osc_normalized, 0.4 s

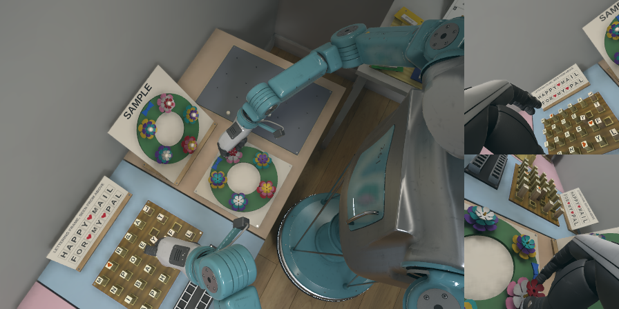R 462 -87 53, 0 0 -100, 71 70 0, 11, tips 15 29 124, 15 65 125, 6 44 70. L 473 250 303, 0 0 -100, -100 0 0, 96, tips 15 12 123, 21 -106 124, 4 -106 125. Base. Camera 344 286 1092, 11 -33 -94, -97 -25 -2

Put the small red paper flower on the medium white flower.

[-0.006, -0.004, -0.023, 0.000, 0.000, 0.000, 0.86, 0.000, 0.000, 0.000, 0.000, 0.000, 0.000, 0.000, 0.000, 0.000, 0.000, 0.000, 0.000, 0.000, 0.000, 0.000, -1.00, 0.000, 0.000, 0.000, 0.000, 0.000, 0.000, 0.000, 0.000, 0.000, 0.000, 0.000, 0.000]
